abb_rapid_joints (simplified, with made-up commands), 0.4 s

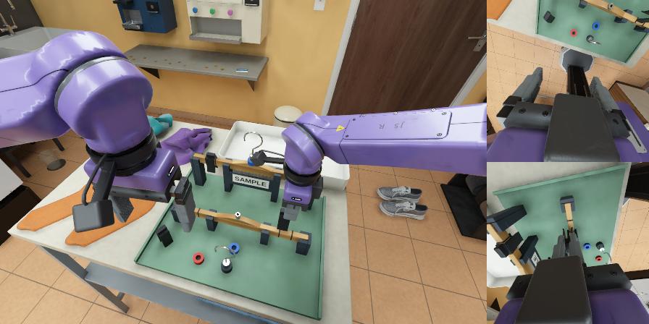R joints 137 14 49 102 114 74 -46, 455 -43 152, -1 0 -100, -100 9 1, 11. L joints 152 58 68 130 94 117 -152, 311 180 296, 0 0 -100, 0 -100 0, 94. Torso joints 766. Base. Camera 132 14 606, 71 12 -69, 16 -99 0
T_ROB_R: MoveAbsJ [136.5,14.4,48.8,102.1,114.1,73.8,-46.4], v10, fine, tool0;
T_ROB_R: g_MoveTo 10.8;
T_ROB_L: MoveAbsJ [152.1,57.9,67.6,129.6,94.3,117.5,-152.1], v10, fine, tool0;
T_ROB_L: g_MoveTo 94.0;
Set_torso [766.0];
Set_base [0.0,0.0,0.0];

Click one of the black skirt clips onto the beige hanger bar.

T_ROB_R: MoveAbsJ [135.2,14.1,48.2,102.1,113.5,72.2,-44.5], v30, fine, tool0;
T_ROB_R: g_MoveTo 0.0;
T_ROB_L: MoveAbsJ [151.9,57.8,67.5,129.4,94.2,117.4,-152.3], v10, fine, tool0;
